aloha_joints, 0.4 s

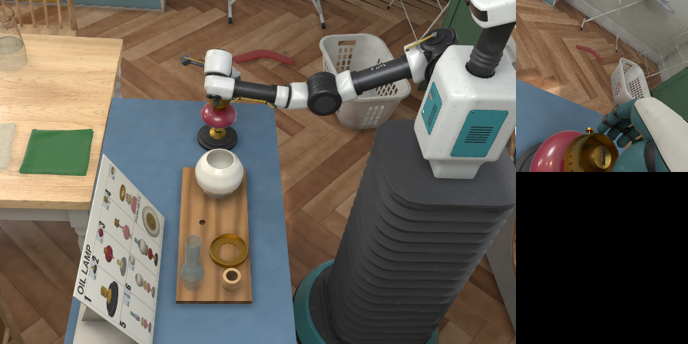R joints 56 2 43 -36 -104 97, 589 -352 953, 0 0 -100, -27 -96 0, 63, tips 14 7 124, 21 86 126, 4 85 125, -12 82 122, -28 84 109. Torso joints 382. Base. Camera 638 1062 2121, -10 -68 -73, -99 4 9
[0.970, 0.026, 0.745, -0.630, -1.821, 1.699, 0.66, 0.014, 0.007, 0.124, 0.021, 0.086, 0.126, 0.004, 0.085, 0.125, -0.012, 0.082, 0.122, -0.028, 0.084, 0.109, 0.382, 0.000, 0.000, 0.000]

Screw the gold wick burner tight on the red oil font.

[0.706, 0.069, 1.255, -0.500, -1.598, 0.963, 0.72, 0.015, 0.005, 0.124, 0.021, 0.089, 0.126, 0.004, 0.088, 0.125, -0.012, 0.089, 0.122, -0.028, 0.090, 0.108, 0.382, 0.000, 0.000, 0.000]
